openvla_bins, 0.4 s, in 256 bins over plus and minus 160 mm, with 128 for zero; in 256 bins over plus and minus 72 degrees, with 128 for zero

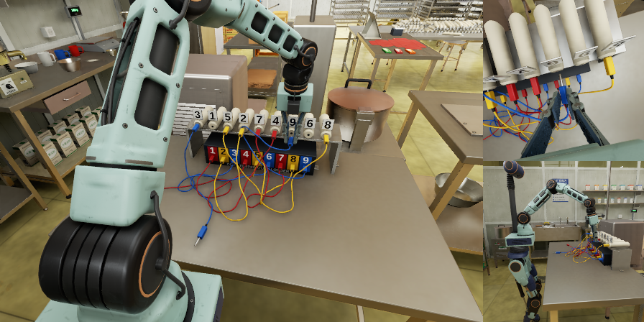R 163 -80 806, 8 66 74, 97 10 -20, 16. Base. Camera 1465, -3 -80 -60

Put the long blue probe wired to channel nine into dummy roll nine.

130 122 135 128 128 128 0 128 128 128
